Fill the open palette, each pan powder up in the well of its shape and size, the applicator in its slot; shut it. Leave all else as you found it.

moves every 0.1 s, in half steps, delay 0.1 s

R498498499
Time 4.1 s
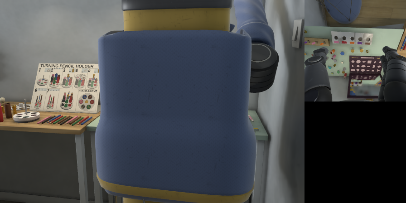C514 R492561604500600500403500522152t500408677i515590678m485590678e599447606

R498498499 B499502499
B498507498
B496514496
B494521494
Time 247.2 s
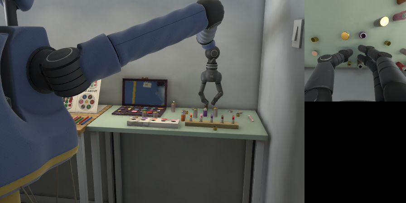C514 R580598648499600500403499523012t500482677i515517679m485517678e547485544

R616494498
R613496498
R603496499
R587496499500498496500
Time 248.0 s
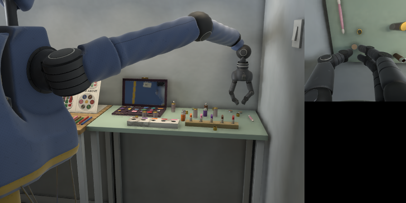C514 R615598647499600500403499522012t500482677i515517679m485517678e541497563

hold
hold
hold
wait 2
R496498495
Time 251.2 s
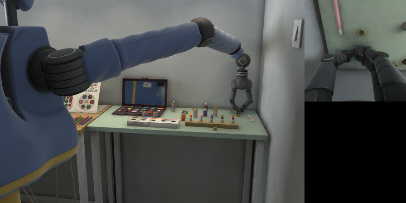C514 R615609647500600500403500522000t500489676i515509678m485510677e543502562

R482460499t500506497m500496498
R466440498t500505498i500496499m500496499e494462494
R445440497i500496498m500497499
R425458497500502500500t500504498i500497498
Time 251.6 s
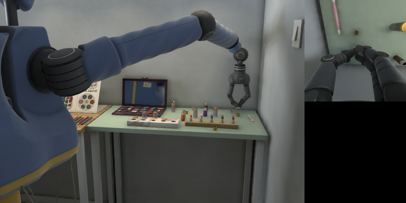C514 R609598647501600500403500522000t500489676i515509678m485510678e544492556

R413480497499502502500
R408492498i500497499
R404500500
R402498499e507490476
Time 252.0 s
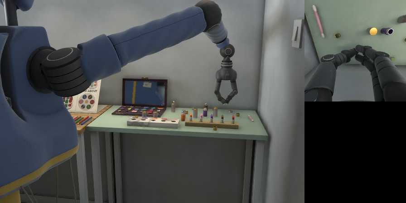C514 R589596647501600500403501523000t500489676i515509678m485510678e547486545

R402498499e504490481
R403496498e504494486
R402498499501502503500t500503499e503498490
R405500499
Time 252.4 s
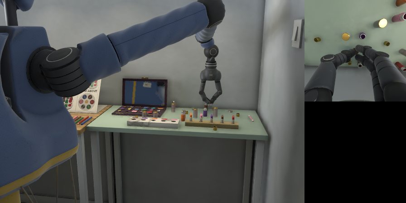C514 R568596647501600501403501524000t500489676i515509678m485510678e548483540

R405498499
R405496499499500502500
R404496500
R404498500e496498511
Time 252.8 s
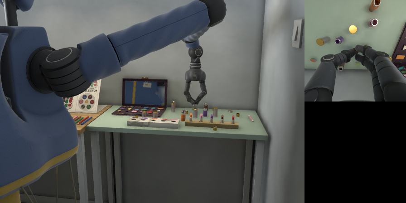C514 R548596646501600501403501524000t500489676i515509678m485510678e548482539

R405498499e494498513
R403496498499502502500e493498515
R405498499e491500518
R404498500e490498520
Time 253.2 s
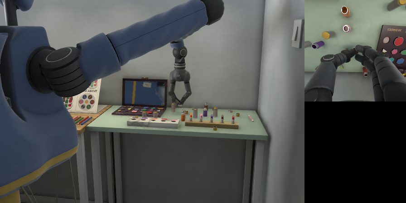C514 R527596646501600500403501525000t500489676i515509678m485510678e546480541

R404500500
R407502500
R418514500
R433526499
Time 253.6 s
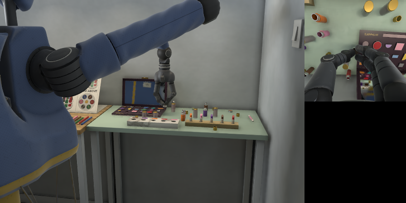C514 R508598646501600501403501525000t500489676i515509678m485510678e544480547

R453532500
R474524501e499514513
R488512500
R495502497
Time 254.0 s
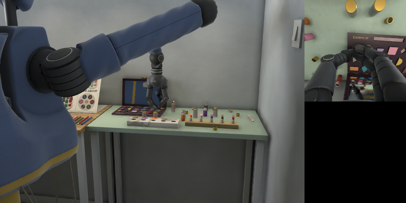C514 R501603646500600500403500525000t500489676i515509678m485510678e543483550

hold
R498498499
hold
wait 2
R499496502
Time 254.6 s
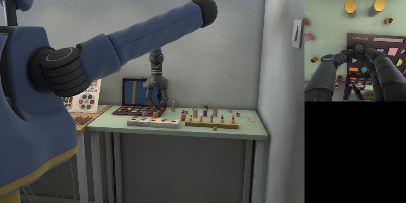C514 R501604646500600500403500525000t500489676i515509678m485510678e543483550

hold
hold
hold
R498504499
R498510499
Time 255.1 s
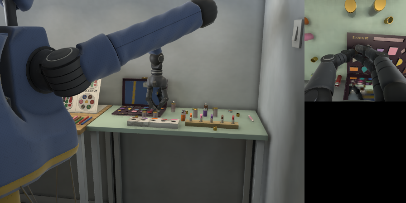C514 R501604646500600500403500525000t500489676i515509678m485510678e543483551

R498510499
R497508498
R497506498
R497506501
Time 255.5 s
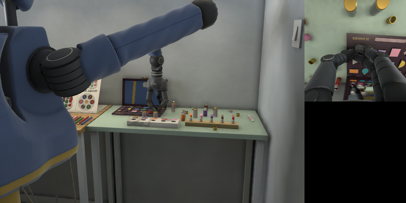C514 R501607646500600500403500525000t500489676i515509678m485510677e544485551

R497502501
hold
Ri500498499m500499500
hold
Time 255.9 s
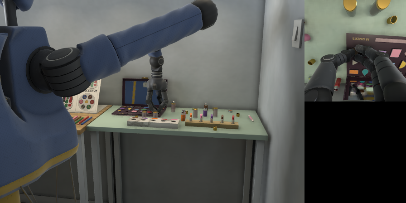C514 R501607646500600500403500525000t500489676i515509678m485509677e544485551

Rm500498499
Rt500501499i500500499m500500499
Rt500496500i500504500m500504500
Rt500493500i500507500m500507500
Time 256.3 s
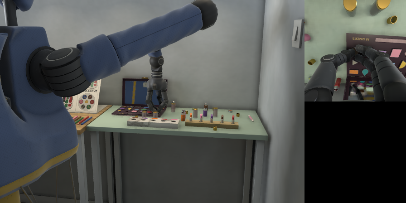C514 R501607646500600500403500525000t500489676i515510677m485510677e544485551

Rt500493501m500507501
Rt500494501
Rt500496501
hold
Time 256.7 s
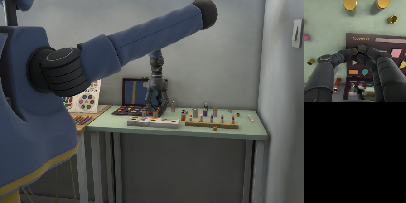C514 R501607646500600500403500525012t500481677i515516678m485516678e544485551

Rt500499500
Rt500501500
hold
R498496499
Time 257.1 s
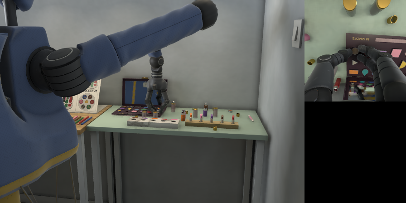C514 R501607646500600500403500525013t500481677i515516678m485516678e544485551

R503484499
R509468501500498500500
R528456503500494500500
R555454505500488500500e501478479
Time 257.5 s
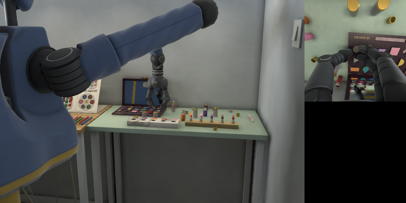C514 R505602646500600501403500523012t500481677i515516678m485517678e544483549

R585470507500484500500e505484477
R607486508501480498500
R616496509501478498500
R618496510500476496500
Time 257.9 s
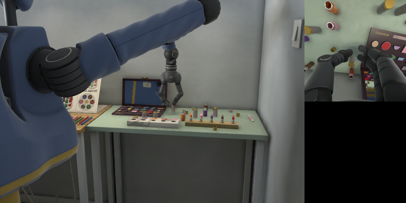C514 R526598649499600501400499508012t500481677i515516678m485517678e546481544

R619496511500476496500e501504503
R619496511502476497500e500502504
R622496511503476495500
R622496511501476494500
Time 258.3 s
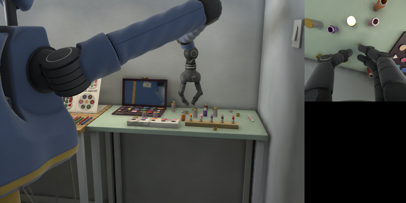C514 R553598651500600501401500490012t500481677i515516678m485517678e546481544

R622496511501476494500
R618496513500476496500
R619496511500476496500e494538541
R618496510501476494500
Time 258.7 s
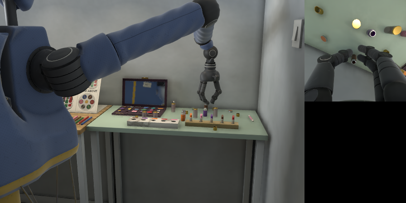C514 R580598654501600501404502472012t500481677i515516678m485517678e544485550

R609496510501478494500
R590494510501482494500
R560494508500488496500
R535496505500492496500e494538534
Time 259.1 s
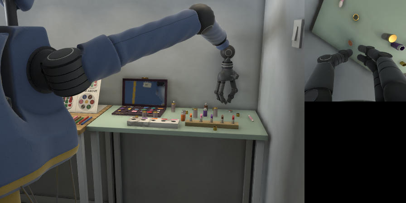C514 R601598656502600502409503459012t500481677i515516678m485517678e541491560

R515496502e500534519
Re500522512
hold
hold
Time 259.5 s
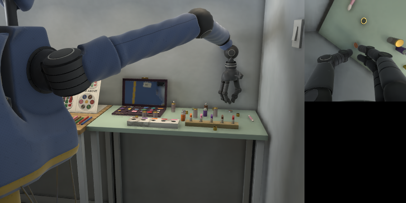C514 R603598656504600502410504457012t500481677i515516678m485517678e542493560

hold
hold
R497504493500490500500
R498512487500482500500
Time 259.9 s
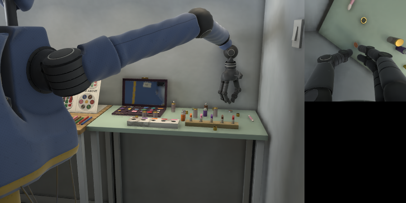C514 R603599656504600502411504455012t500481677i515516678m485517678e542493560

R499522490500488500500
R498532496
R498534499
R498530499
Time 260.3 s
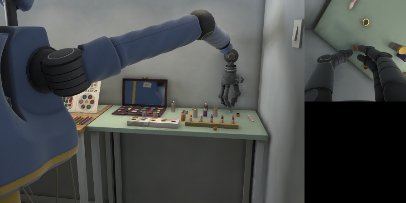C514 R603606655504600502414504450012t500481677i515516678m485517678e543496559

R497520498
R497510498
R497502498
hold
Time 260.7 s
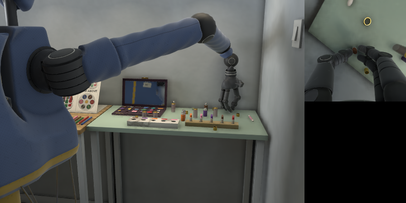C514 R603609655504600502413504450012t500481677i515516678m485517678e544498559

hold
Rt500505500i500496500m500496500
hold
Rt500506500i500495500m500495500
Rt500506500i500495500m500495500
Rt500505500i500495500m500495500
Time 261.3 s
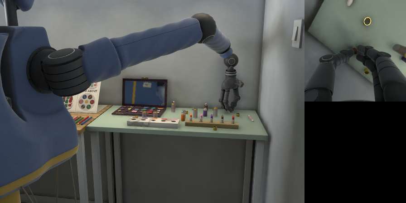C514 R603609655504600502413504450003t500487677i515512678m485513678e544498559

Rt500504500i500495500m500495500
Rt500503499i500499500m500498500
Rt500506497i500496498m500497498
R498498499t500507497i500495498m500495498
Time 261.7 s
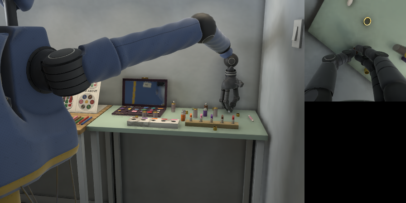C514 R603609655504600502413504450000t500492676i515508678m485508678e544498559

Rt500505498i500496498m500496498
Rt500506498i500495498
R497496498t500507497i500494498m500495498
R496484500t500506497i500495498m500496498
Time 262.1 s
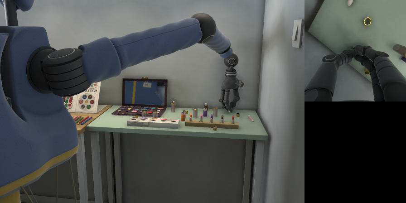C514 R603609655504600502413504450000t500493676i515508678m485508678e544498559

R491468499t500505498i500496498m500496499
R476444497501498498500t500504498m500497499
R457428497503496499500i500496499
R432430496503494499500t500503499i500497499
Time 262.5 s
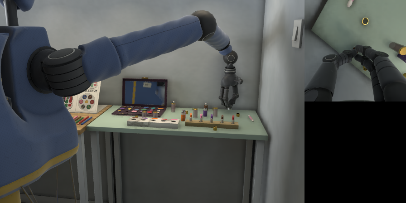C514 R600601655504600503414505449000t500493676i515508678m485508678e545491554

R410448497502492501500t500504499
R401472498502490501500
R395490500503490499500
R395498500504490500500t500504498i500496499
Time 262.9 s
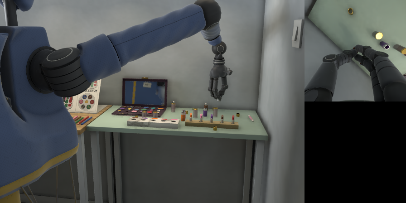C514 R582592655505600506418507444000t500493677i515508678m485508678e547484544

R394498501504490500500
R395498504504490500500
R394500506504490500500i500496498e500494496
R395498507502490501500
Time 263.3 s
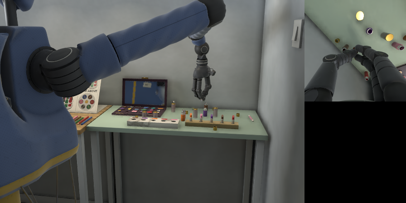C514 R559592655506599510422511438000t500493676i515508679m485508678e548482539

R396498510503490499500
R398498511504490500500
R401498513504490500500
R401498517503490499500e487496525
